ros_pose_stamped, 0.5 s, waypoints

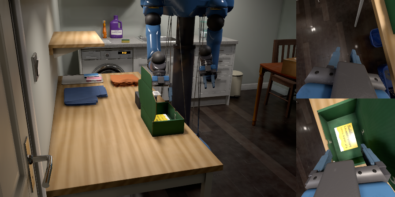R 721 -39 119, 42 15 -89, 35 -94 0, 94. L 454 209 133, 54 19 -82, 14 -98 -14, 35. Base. Camera 2074 179 626, -92 -19 -34, -21 98 1
right_pose: {position: {x: 0.7207, y: -0.0392, z: 0.1191}, orientation: {x: -0.958, y: -0.171, z: -0.228, w: 0.039}}
right_gripper: {position: 0.0936}
left_pose: {position: {x: 0.4543, y: 0.2092, z: 0.1326}, orientation: {x: -0.953, y: -0.044, z: -0.286, w: 0.089}}
left_gripper: {position: 0.0354}
base: {forward: 0.0000, left: 0.0000, turn_left: 0.000}

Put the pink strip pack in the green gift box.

right_pose: {position: {x: 0.5950, y: -0.1056, z: 0.1271}, orientation: {x: -0.972, y: -0.045, z: -0.229, w: 0.020}}
left_pose: {position: {x: 0.4538, y: 0.2089, z: 0.1329}, orientation: {x: -0.953, y: -0.042, z: -0.286, w: 0.089}}
base: {forward: 0.0004, left: 0.0006, turn_left: 0.000}
